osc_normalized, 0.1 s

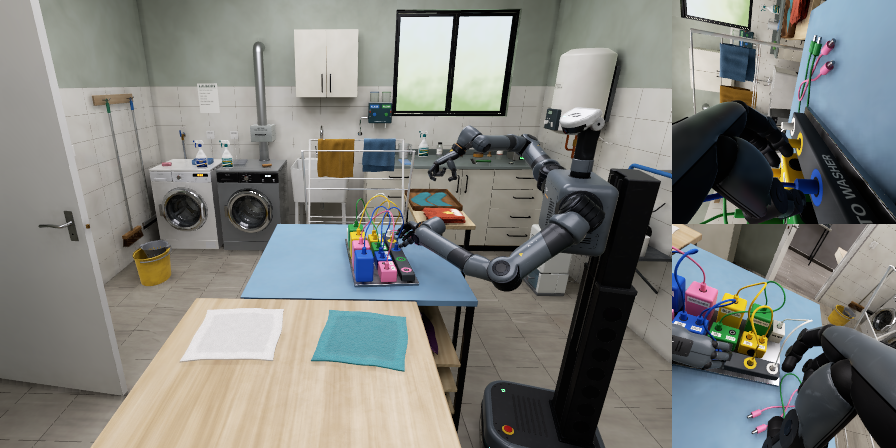R 521 -204 328, -4 15 -99, 100 2 -4, 31, tips 17 14 109, 27 79 110, 6 43 75, -13 41 67. L 657 -52 86, 70 -12 -71, -8 97 -25, 37, tips 17 -20 124, 26 -73 125, 6 -73 125, -15 -73 121. Base. Camera 459 1540 736, 28 -90 -34, -95 -30 0

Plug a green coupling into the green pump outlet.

[0.000, 0.000, 0.000, 0.000, 0.000, 0.000, 0.35, 0.000, 0.000, 0.000, 0.000, 0.000, 0.000, 0.000, 0.000, 0.000, 0.000, 0.000, 0.000, -0.055, -0.004, 0.036, 0.000, 0.000, 0.000, 0.25, 0.000, 0.000, 0.000, 0.000, 0.000, 0.000, 0.000, 0.000, 0.000, 0.000, 0.000, 0.000, 0.000, 0.000, 0.000]
